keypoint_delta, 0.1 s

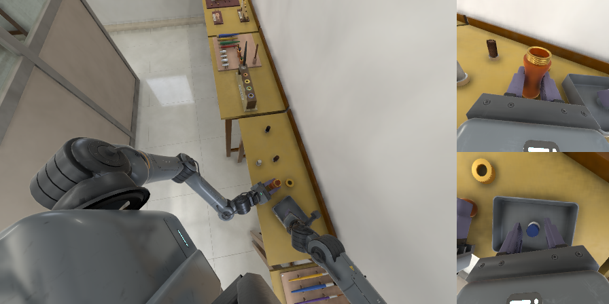R 307 785 -22, 26 91 31, 77 0 -63, 46. L 239 787 128, 85 21 48, 49 1 -87, 34. Base. Camera 825, 0 93 36, 100 0 0

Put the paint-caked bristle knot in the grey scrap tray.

R500475500499500500501499503 L500500500484499530517500471 B500500500
